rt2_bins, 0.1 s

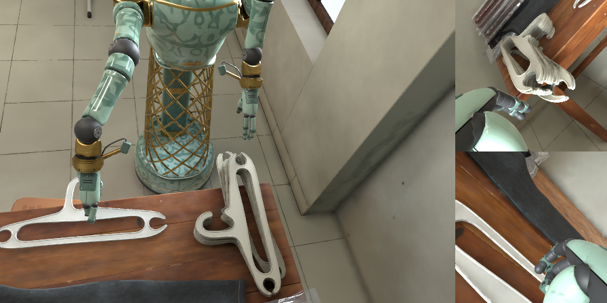R 586 -305 39, 0 0 -100, 98 -19 0, 32, tips 13 9 91, 13 69 92, 5 37 62. L 378 112 63, 0 0 -100, -100 0 0, 81, tips 13 10 103, 18 -89 104, 3 -89 105. Camera 995 -214 847, -53 26 -80, 22 96 17

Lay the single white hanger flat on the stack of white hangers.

0 128 127 125 128 128 126 155 128 128 128 128 128 128 128 128 128 128 128 128 128 128 128 0 128 128 128 128 128 128 128 128 128
